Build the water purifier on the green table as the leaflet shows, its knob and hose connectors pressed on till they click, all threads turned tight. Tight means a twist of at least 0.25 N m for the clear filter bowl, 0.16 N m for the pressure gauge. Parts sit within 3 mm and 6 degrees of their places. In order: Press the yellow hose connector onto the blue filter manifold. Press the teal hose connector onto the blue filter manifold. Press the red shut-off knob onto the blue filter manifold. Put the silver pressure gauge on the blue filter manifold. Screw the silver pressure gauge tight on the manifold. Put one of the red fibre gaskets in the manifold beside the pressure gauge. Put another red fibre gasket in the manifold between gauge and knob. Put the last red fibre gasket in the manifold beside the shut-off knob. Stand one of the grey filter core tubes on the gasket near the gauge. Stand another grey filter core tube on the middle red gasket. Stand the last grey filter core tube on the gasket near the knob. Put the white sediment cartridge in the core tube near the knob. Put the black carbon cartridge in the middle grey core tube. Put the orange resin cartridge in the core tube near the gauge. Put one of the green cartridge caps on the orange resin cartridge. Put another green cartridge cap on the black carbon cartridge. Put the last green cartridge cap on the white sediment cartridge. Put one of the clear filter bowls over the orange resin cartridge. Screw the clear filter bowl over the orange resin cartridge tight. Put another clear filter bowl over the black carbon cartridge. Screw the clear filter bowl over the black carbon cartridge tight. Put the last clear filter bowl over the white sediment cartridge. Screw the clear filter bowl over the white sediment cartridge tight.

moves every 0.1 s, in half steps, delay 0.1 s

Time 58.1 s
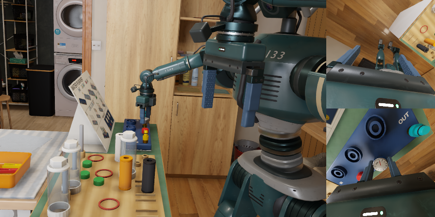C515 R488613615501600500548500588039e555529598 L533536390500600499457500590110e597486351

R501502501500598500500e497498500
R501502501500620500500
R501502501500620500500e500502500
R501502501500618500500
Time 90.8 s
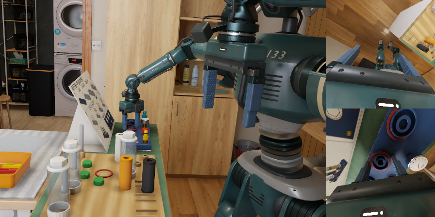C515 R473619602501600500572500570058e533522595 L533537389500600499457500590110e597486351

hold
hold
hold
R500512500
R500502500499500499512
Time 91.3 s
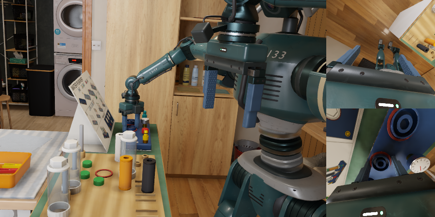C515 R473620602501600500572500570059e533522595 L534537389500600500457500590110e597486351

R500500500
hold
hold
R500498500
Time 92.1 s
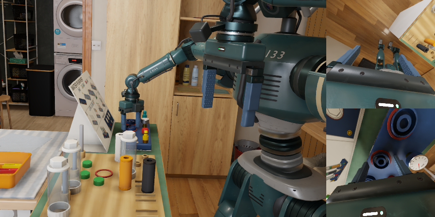C515 R473614599501600500572500570071e537521596 L533536390500600499457500590110e597486351

R491452425500496500500
R488462407500496500500
R487468398500496500500
R488468395500494500500
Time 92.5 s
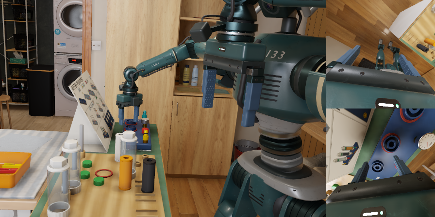C515 R471605581500600500569500572071e537520596 L533536390500600499457500590110e597486351

R488470395499494499500
R489470396499494499503
R487470398500494500500
R487470398500494500500
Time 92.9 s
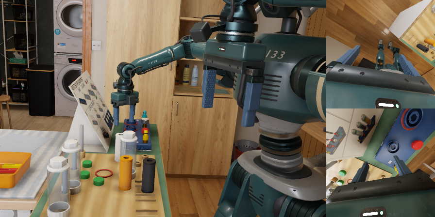C515 R468599559501600501566499575074e530522594 L533536390500600499457501590110e597486351

R488476395500494500500
R486482393499494499500
R488490392499494499500
R488494392499494501500
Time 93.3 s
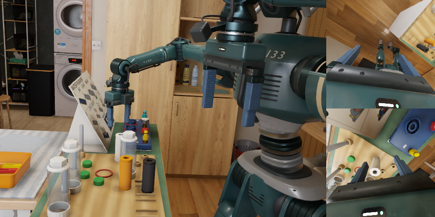C515 R465594536501600501563499578074e517526588 L533536390500600499457501590110e597486351

R488498395499494501500e428516452
R488500392500494500500e427510444
R486504393500496500500
R487516398500496500500
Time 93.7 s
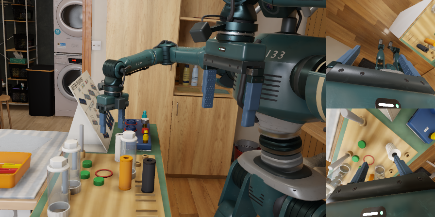C515 R463594513500600501560499580074e501529576 L533536390500600499457501590110e597486351

R491544419500496500500
R494574443
R497584473
R499580493
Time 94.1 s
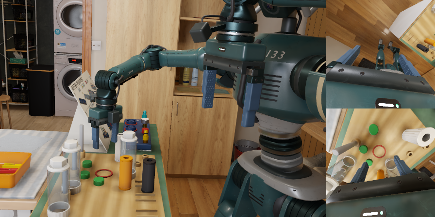C515 R461605501501600501558498581074e493535565 L533536390500600499457500590110e597486351

R500560500
R501540501
R500518500
R500506500
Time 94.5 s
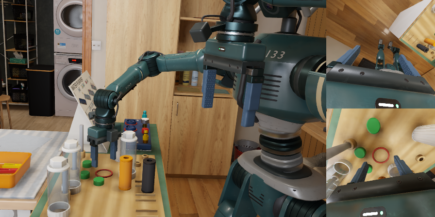C515 R461617500501600501558499581074e492538564 L533536390500600499457500590110e597486351

hold
hold
R499512501
R499524501
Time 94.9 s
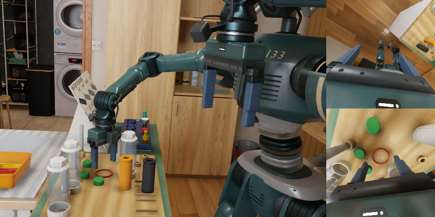C515 R461618501500600501558499581074e492538563 L533536390500600499457500590110e597486351

R501534501
R501536501
R500530500
R500518500
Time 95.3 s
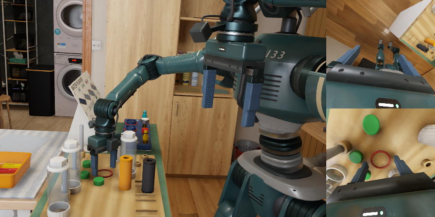C515 R461625501501600501558499581074e492541562 L533536390500600499457500590110e597486351

R500508500
hold
hold
R500500500499500499478
hold
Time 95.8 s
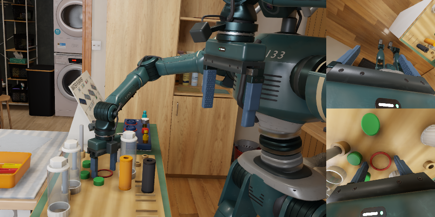C515 R461626501501600501558499581073e492541562 L533536390500600499457500590110e597486351

R500500500500500500500
hold
hold
hold
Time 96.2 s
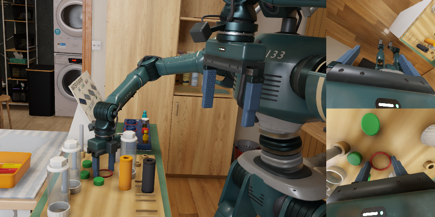C515 R461626501501600500558499581059e492541562 L533536390500600499457500590110e597486351

R500486500
R500470500500500500490
R500448500
R500430500
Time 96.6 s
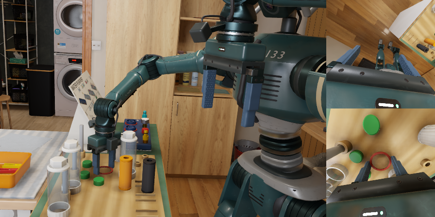C515 R461620501501600500558499581058e493539563 L533536390500600499457500590110e597486351

R499412499
R498402504
R505406523500502500500e516460529
R508420547500506500500
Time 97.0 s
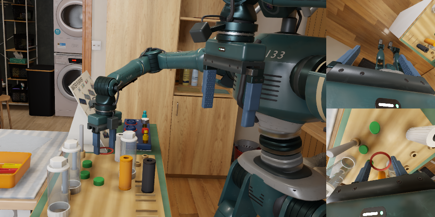C515 R462598504500600500559500581058e495532568 L533536390500600499457500590110e597485351

R514454574500510500500
R517482593501514499500
R518498603501516499500
R517500604500518500500
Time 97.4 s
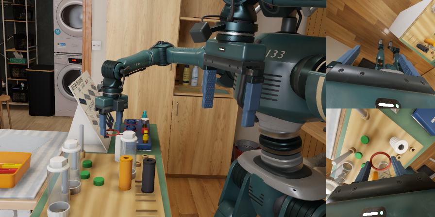C515 R465594521501600500566499575058e507528581 L533536390500600499457500590110e597485351

R518500603500518500500
R518502603500518500500
R518508603500518500500
R517516601501518499500
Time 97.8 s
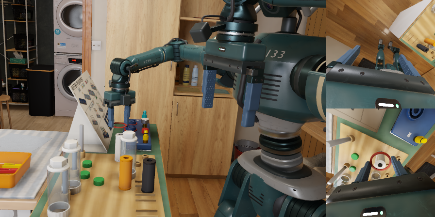C515 R469595546500600500577500564058e523523591 L533536390500600499457500590110e597485351

R517530596501518499500e556490525
R517544593500516500500
R514552590500514500500
R515552587500514500500
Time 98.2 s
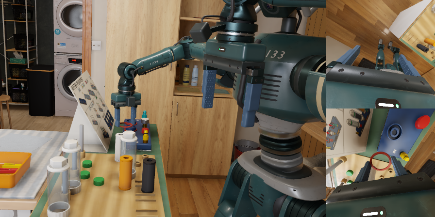C515 R472603563501600500583499556058e534521595 L533536390500600499457500590110e597486351

R512546576500512500500
R513540564501508501500
R509530546501506501500
R506520530500504500500
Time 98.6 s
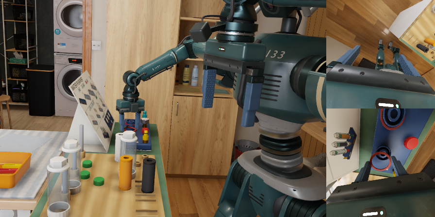C515 R475612576501600500587500550058e537520596 L533536390500600499457500590110e597486351

R502508514
R501502504
hold
R500500500
hold
R499504501494500497500
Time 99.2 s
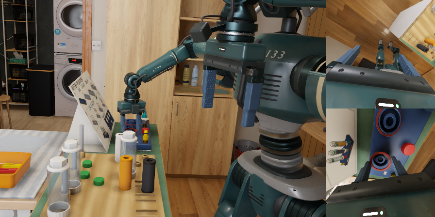C515 R475613578501600499587500549058e537520596 L533536390500600499457500590110e597486351

R499506501489500494500
R499508501486500491500
R499508501486500491500
R500508500
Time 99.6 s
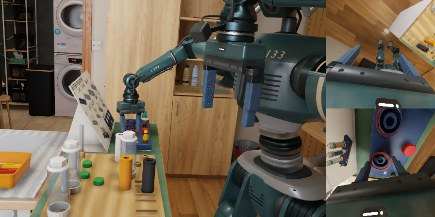C515 R475614579507599490587499549058e534521595 L533536390500600499457500590110e597486351

R501508499497500500500
R502504496
R503502494
R502502496506500503500
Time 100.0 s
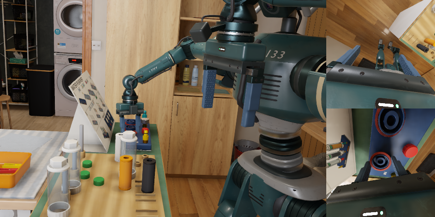C515 R475615578507599489587500549058e534521595 L533536390500600499457500590110e597486351

R501504499511500506500
R501504499514500506500
R500506500512500508500
R500510500507500505500
